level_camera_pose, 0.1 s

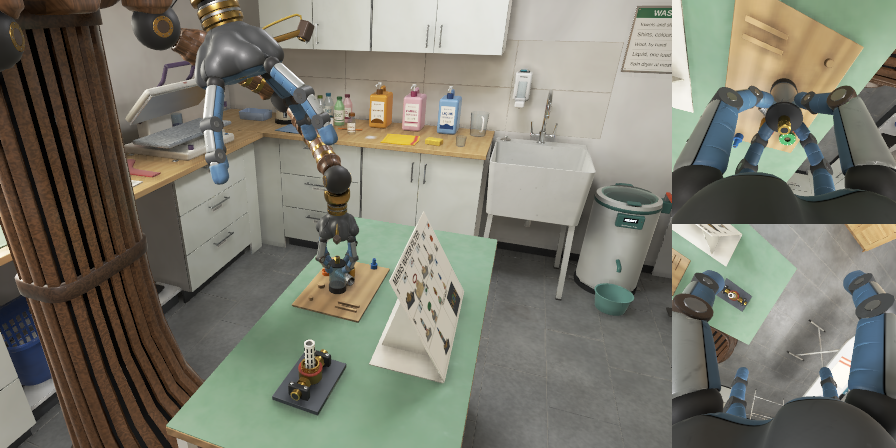R -101 200 680, 31 94 -15, -50 3 -87, 195, tips 0 -110 179, 109 0 179, 0 109 179, -109 0 179. L 1 744 1262, 0 100 0, -72 0 -70, 48, tips 0 34 179, 34 0 179, 0 -34 179, -34 0 179. Base. Camera 847, 0 43 90, 100 0 0
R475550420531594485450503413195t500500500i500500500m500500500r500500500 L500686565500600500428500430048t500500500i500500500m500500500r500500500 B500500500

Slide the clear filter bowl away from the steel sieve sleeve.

L500684565500600500428500430033t500485493i478500490m500522490r522500490
